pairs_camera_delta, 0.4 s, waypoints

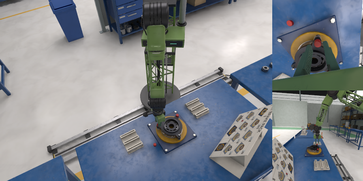R 149 223 1285, 10 67 73, -36 -66 66, 30. Base. Camera 1212, -10 -67 -74

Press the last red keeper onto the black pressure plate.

position x=-5 y=+0 z=-17 rotation rx=+0.0 ry=+0.1 rz=+0.0 grip=+5
